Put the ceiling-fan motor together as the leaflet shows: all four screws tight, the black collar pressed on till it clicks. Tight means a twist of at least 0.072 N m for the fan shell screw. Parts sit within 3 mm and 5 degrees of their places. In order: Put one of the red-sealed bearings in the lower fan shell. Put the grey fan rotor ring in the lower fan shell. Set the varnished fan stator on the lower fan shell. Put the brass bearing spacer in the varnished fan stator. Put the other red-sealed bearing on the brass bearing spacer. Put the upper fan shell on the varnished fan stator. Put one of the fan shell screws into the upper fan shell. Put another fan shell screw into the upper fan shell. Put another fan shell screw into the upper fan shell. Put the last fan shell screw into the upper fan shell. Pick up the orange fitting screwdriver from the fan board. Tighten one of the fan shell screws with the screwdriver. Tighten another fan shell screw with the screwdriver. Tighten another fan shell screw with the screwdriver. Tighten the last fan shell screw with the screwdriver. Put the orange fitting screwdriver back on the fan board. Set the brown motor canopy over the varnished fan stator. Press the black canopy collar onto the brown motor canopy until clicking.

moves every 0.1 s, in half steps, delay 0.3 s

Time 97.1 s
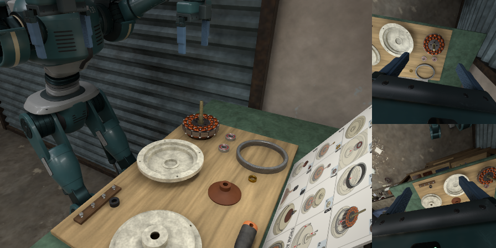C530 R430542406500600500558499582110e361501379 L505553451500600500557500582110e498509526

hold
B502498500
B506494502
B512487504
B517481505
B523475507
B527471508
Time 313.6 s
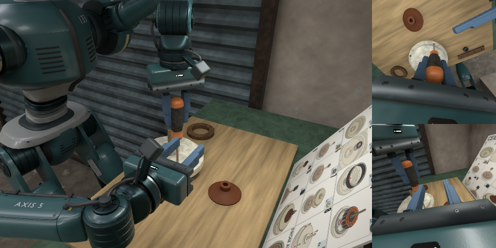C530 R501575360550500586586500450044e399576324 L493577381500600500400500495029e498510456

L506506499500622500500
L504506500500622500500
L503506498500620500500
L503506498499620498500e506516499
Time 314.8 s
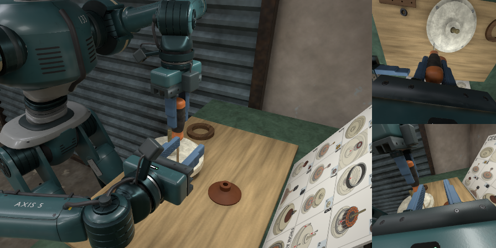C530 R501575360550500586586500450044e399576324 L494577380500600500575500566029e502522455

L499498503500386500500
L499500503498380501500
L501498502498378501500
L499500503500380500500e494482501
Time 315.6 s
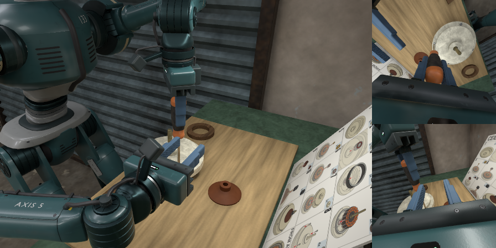C530 R501575360550500586586500450044e399575324 L494576381500600500459500591029e500515456

L496498500500380500500
L497500499500380500500
L499500498500380500500
L498500501500380500500e485472498
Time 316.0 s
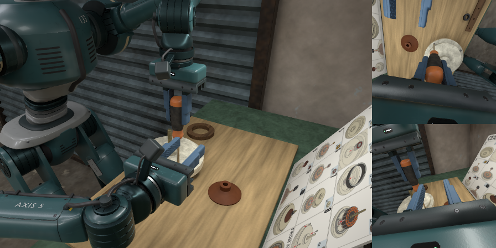C530 R501575360550500586586500450044e399576324 L494576381499600500404499528029e498511456

L497498499499380498500
L496498498499380498500
L499500498500380500500
L501500497500380500500e476474491
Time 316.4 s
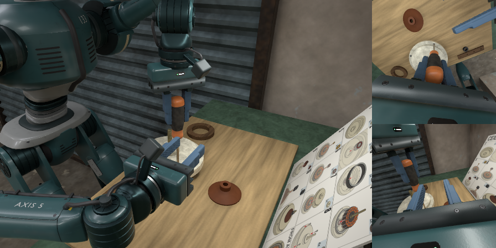C530 R501575359550500586586500450044e399575324 L494576381499600500416499445029e495506456

L499500498500380500500
L499498498500380500500
L499500498500380500500
L501500497500386500500
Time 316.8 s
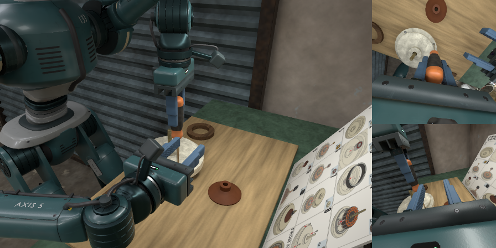C530 R501575359550500586586500450044e399576324 L493576381500600500499500400029e490501454

L501500497500428500500
L500498500500472500500
hold
hold
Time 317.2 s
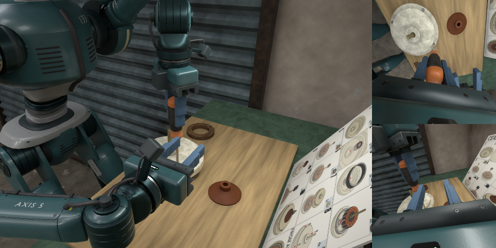C530 R501575359550500586586500450044e399576324 L493576380500600500564500423029e486497452

L500508500e496498498
L500514500500508500500
L500512500500548500500
L498508501500592500500
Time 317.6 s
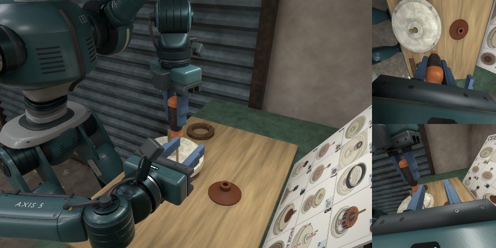C530 R501575359550500586586500450044e399575324 L493576380500600500568500427029e485496452

L501508502500616500500
L502508503498622501500
L502508503498622501500
L504508502500622500500
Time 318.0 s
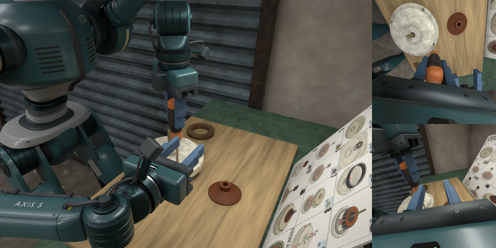C530 R501575360550500586586500450044e399575324 L493577380501600500531500405029e489500453

L503508501500622500500
L505506501500622500500e519524508
L505506501500622500500
L505506501500622500500
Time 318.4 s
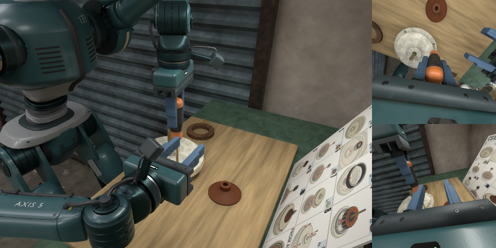C530 R501575360550500586586500450044e399575324 L493577381500600500439500421029e494505455

L504506500500622500500
L504506500500622500500
L506506499500622500500
L506506499500622500500e511522503
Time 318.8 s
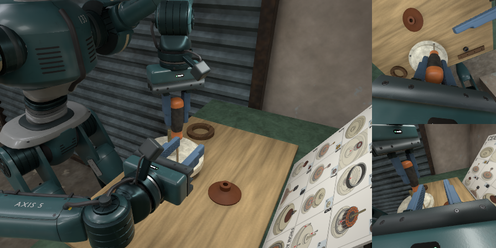C530 R501575360550500586586500450044e399576324 L493577381499600500400499496029e498510456

L506506499500622500500
L503506498499622498500
L503506498499620498500
L505506497500622500500e504514500
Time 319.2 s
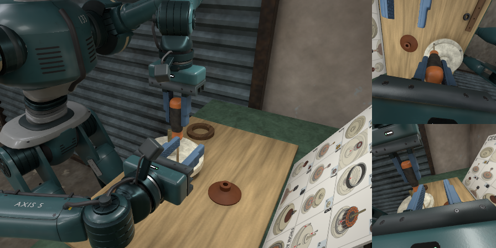C530 R501575360550500586586500450044e399575324 L494577381499600501425499566029e500515456

L505506497500622500500
L502506496499622498500
L501506497499622498500
L501506497499614498500
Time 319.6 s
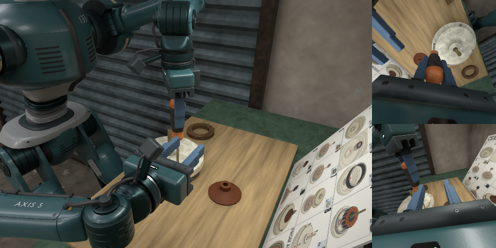C530 R501575360550500586586500450044e399576324 L494577381499600501512500599029e501518456

L503506498499572498500
L503506498499530498500
hold
hold
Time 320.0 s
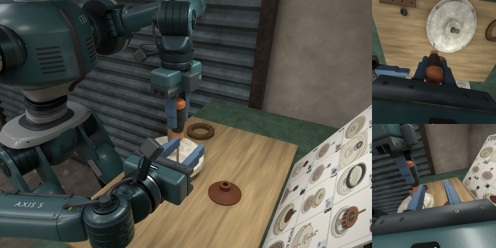C530 R501575360550500586586500450044e399576324 L494577380500600500573500568029e502522455

L503498501
L503492501499492498500
L504490500499452498500
L503494501499408498500
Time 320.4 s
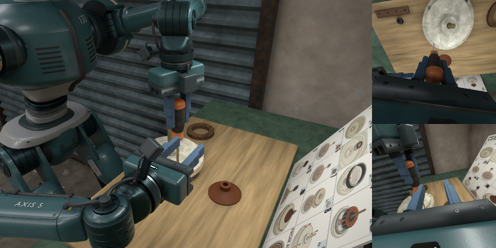C530 R501575360550500586586500450044e399576324 L494577380500600500577500564029e502522455

L501498502500386500500e494480501
L499500503500380500500
L499498503498380501500
L499500503498380501500
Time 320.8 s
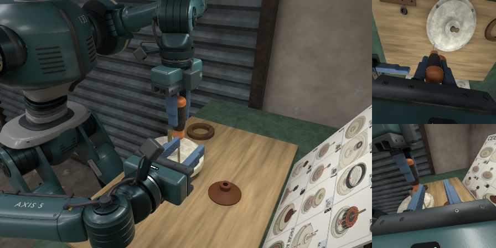C530 R501575359550500586586500450044e399576324 L494576380500600500533500594029e501519456

L499500503498380501500e492476502
L498500501500380500500
L497498502500380500500
L497500502500380500500
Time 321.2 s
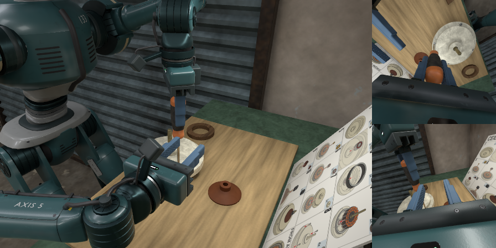C530 R501575359550500586586500450044e399576324 L494576381500600500459500591029e500515456

L497500499500380500500
L497500499500380500500
L497498499497380499500e486472499
L497500499499378498500
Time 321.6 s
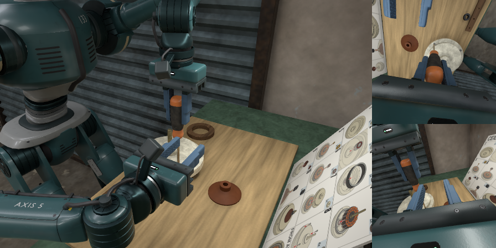C530 R501575360550500586586500450044e399576324 L494576381500600500402500518029e498511456

L497500499500380500500
L496500498498380501500
L499498498498380501500e478470494
L499498498500380500500
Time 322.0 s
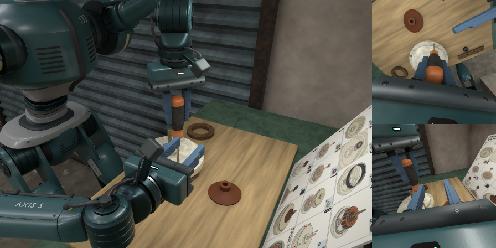C530 R501575360550500586586500450044e399576324 L493576381500600500417500445029e495506455

L499498498500380500500
L499500498500380500500
L501500497500380500500
L501500497500388500500
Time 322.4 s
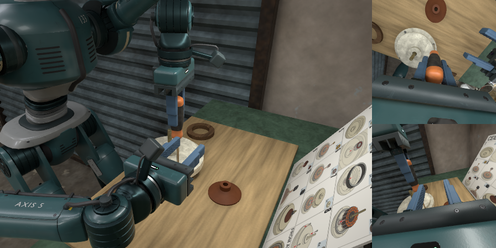C530 R501575359550500586586500450044e399575324 L493576381500600499488499401029e490500454

L499500498500428500500
L500500500500472500500
L500500500
hold
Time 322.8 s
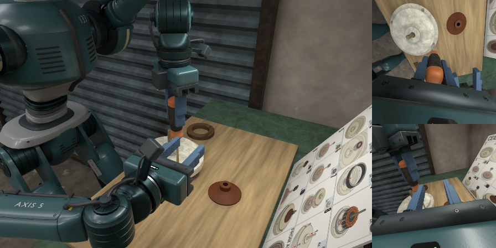C530 R501575359550500586586500450044e399576324 L493576380501600499564499423029e486496452

hold
L498508501500500500500
L498514501500506500500
L501510502500542500500
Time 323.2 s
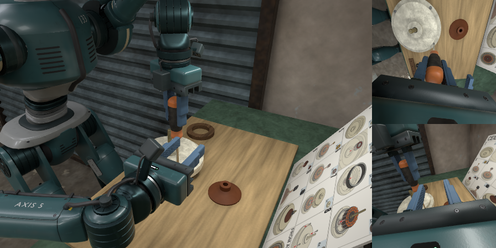C530 R501575359550500586586500450044e399576324 L493576380501600500568499426029e485496452

L501506502500582500500
L501506502500604500500
L501506502500608500500e521522508
L501506502500610500500
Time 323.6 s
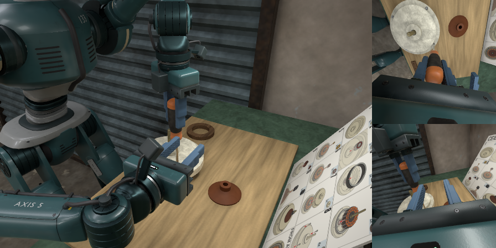C530 R501575360550500586586500450044e399575324 L493577380500600500536500407029e488498452

L504506502500610500500
L504506502500608500500
L504506502500608500500
L504506502500610500500
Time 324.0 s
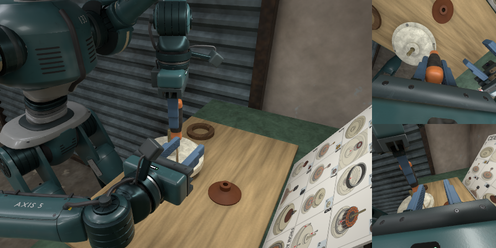C530 R501575360550500586586500450044e399576324 L493577381500600500469500405029e492503454

L505506501500608500500e516520507
L505506501500608500500
L504506500500608500500
L504504500500608500500
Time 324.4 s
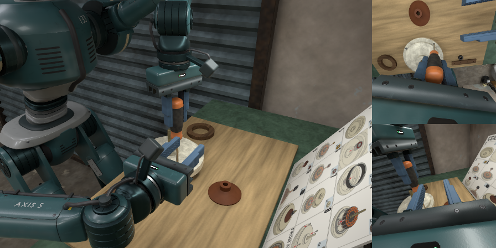C530 R501575360550500586586500450044e399576324 L493577381500600500411500454029e496508456

L506504499500602500500
L504504500500566500500
L503504501499526498500
hold
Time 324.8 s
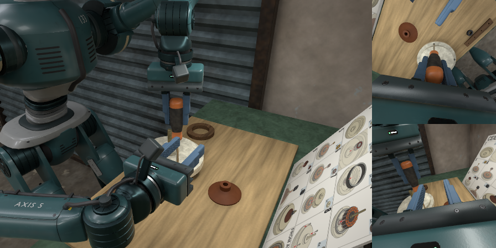C530 R501575360550500586586500450044e399576324 L494577381499600501406499534029e499512456

hold
L503504498500534500500
L505504497500568500500
L503504498500584500500e504512500
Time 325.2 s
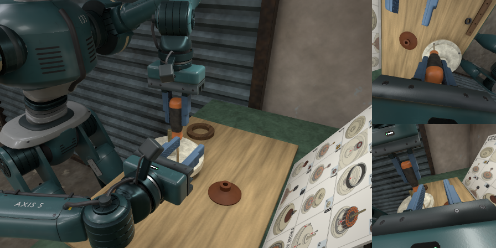C530 R501575360550500586586500450044e399576324 L494577381500600500408500540029e499513456

L503504498499580498500
L502504499499552498500
hold
L503504501500506500500
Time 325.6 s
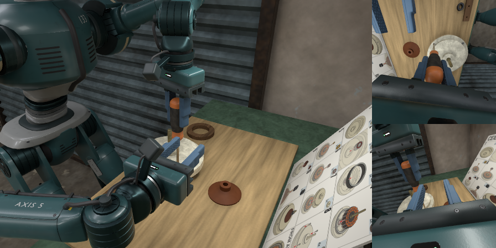C530 R501575360550500586586500450044e399576324 L494577381500600501442499582029e500515456

hold
L502504499
L502504499499510498500
L502504499499550498500
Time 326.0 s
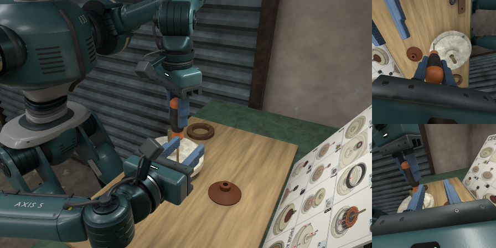C530 R501575360550500586586500450044e399576324 L494577381499600501445499584029e500516456

L503504498499586498500
L503504498500570500500
L503504498500534500500
L502504499499510498500
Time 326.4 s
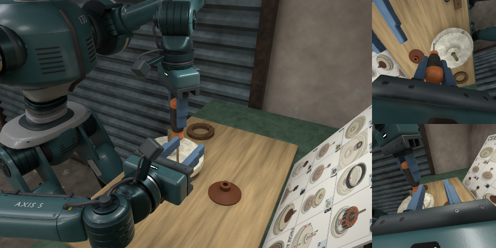C530 R501575360550500586586500450044e399576324 L494577381500600501480499598029e501517456

hold
hold
L502504499499552498500
L502504496499592498500
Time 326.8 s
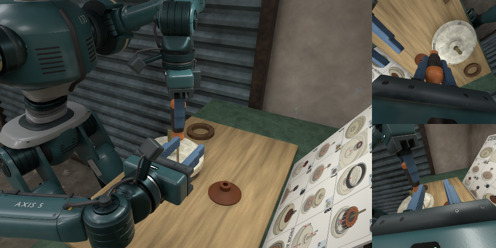C530 R501575360550500586586500450044e399576324 L494577381499600501486499599029e501518456

L503504498499576498500e503506501
L502504499
hold
hold
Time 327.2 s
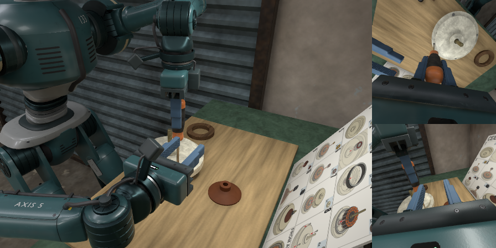C530 R501575360550500586586500450044e399576324 L494577381500600500526500597029e501520456

L502504499500498500500
L502500499500492500500
L500490500500492500500
L501480502499490498500
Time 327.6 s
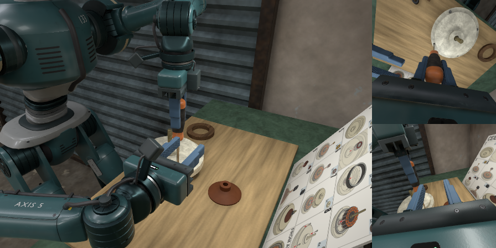C530 R501575360550500586586500450044e399576324 L494577381500600500527500596029e501519456

L502476503499462498500
L503482505500426500500
L504486507500408500500
L505488509500406500500
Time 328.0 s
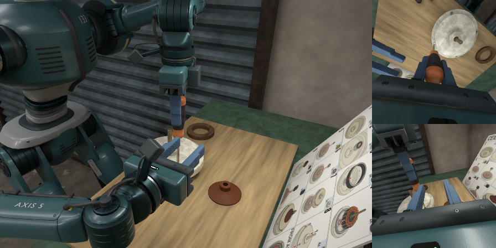C530 R501575360550500586586500450044e399576324 L494573381500600500506500600029e501517456

L507490512500404500500e496476512
L511492514498404501500e496474516
L515492517498404501500
L515494521500404500500
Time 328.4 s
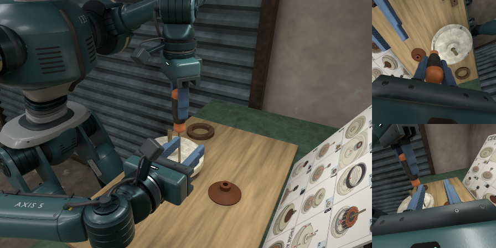C530 R501575359550500586586500450044e399575324 L496571383500600501448499585029e500513458

L515496521500404500500
L514498520500404500500
L513498518500406500500
R499500503 L515498517500404500500e493476516
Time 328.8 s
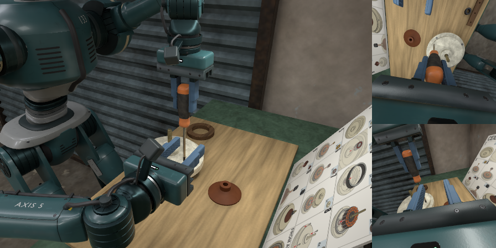C530 R501575359550500586586500450044e399576324 L499570387500600500405500532029e500509462

R495500524 L515500517500404500500
R491498547 L513500513500404500500
R487498564e484502496 L509500511500404500500
R487496568 L504500507500406500500
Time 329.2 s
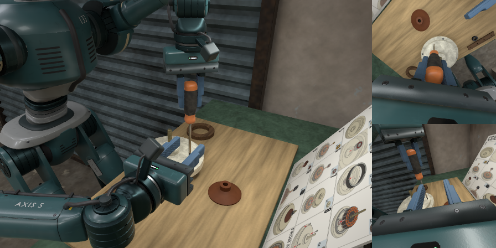C530 R501575361550500586586500450044e399576324 L502570390499600500406499465029e499505465

R492496565 L503500505500406500500
R498498559 L502498503500410500500
R505500551 L503498501500442500500
R505500544
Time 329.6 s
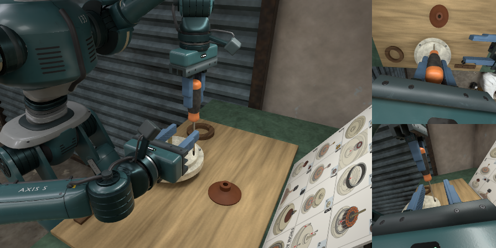C530 R499574375550500586586500450044e396577324 L503570392499600500450499413029e497502467

R505500527 L500500500
hold
hold
hold
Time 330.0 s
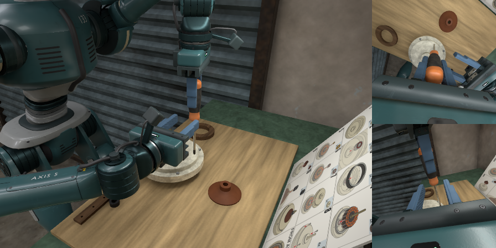C530 R500574384550500586586500450044e398578325 L504570392500600500474499404029e496500466

R506502515
R515502528
R520500537
R520500537
R517500532
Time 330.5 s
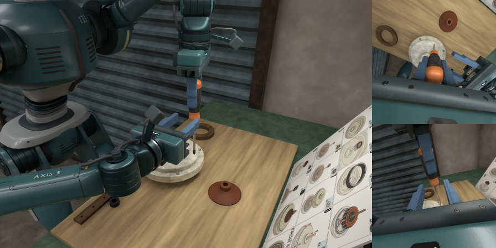C530 R501574387550500586586500450044e399579326 L503570392500600500473499404029e496500466

R514500524
R509500511
R502500503
hold
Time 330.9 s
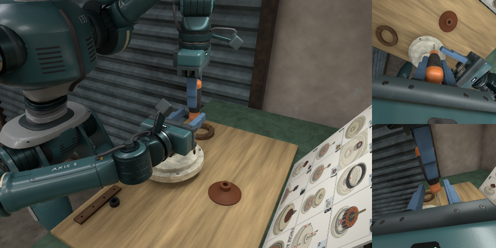C530 R505574393550500586586500450044e404579328 L504570392500600500473499404029e496500466

R500500500500500500460
R500500500500500500460
R500500500500500500460
hold
